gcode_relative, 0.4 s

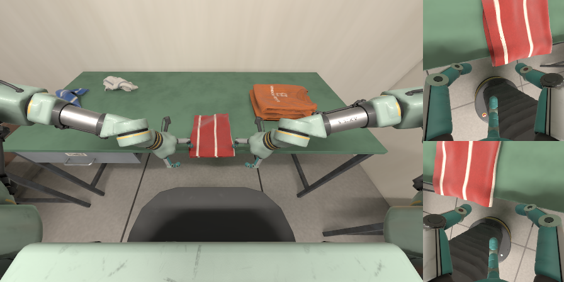R 424 -141 873, 33 31 -89, -26 -88 -40, 88, tips 0 -52 146, 44 26 147, -45 26 147. L 425 131 873, 33 -31 -89, 26 -88 41, 87, tips 0 52 147, 45 -26 147, -44 -26 147. Base. Head 0 52. Camera 101 0 1363, 61 0 -79, 0 -100 0

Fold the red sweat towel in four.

T1 G91 G1 X3.2 Y0.4 Z-8.2 A-1.0 B-4.5 C8.3 S88.2
T2 G91 G1 X3.8 Y0.8 Z-8.9 A1.0 B-4.3 C-8.7 S87.6
